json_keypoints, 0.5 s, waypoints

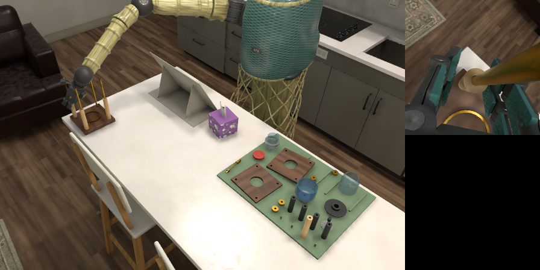R 939 -687 123, 16 -55 -82, -96 -27 -1, 40. Base. Camera 1758 733 1250, -61 -42 -67, -58 82 1
{"arm": {"points": [920.0, -621.6, 221.6, 967.8, -679.4, 123.3, 909.9, -695.3, 122.8]}, "base": [0.0, 0.0, 0.000]}

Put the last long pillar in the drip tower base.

{"arm": {"points": [917.9, -606.3, 382.7, 966.4, -663.6, 284.4, 908.8, -680.1, 283.8]}, "base": [0.0, 0.0, 0.001]}
